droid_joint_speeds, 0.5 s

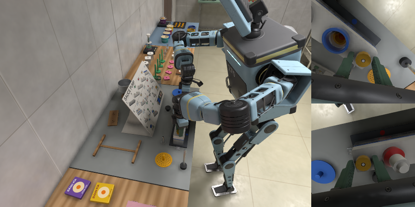R joints 100 31 -101 122 -104 81 -70, 350 -95 98, -1 0 -100, 30 96 0, 40. L joints 116 37 -118 109 88 -66 77, 445 180 98, 0 0 -100, -12 99 0, 40. Torso joints 468. Base. Camera 630 904 916, -7 -76 -64, -99 11 -3

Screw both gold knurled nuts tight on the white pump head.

[0.13, -0.04, -0.14, -0.01, 0.07, -0.11, -2.03, 0.64, 0.00, 0.00, 0.01, -0.01, 0.01, -0.01, 1.98, 0.64, -0.001, 0.000, 0.000, 0.000]
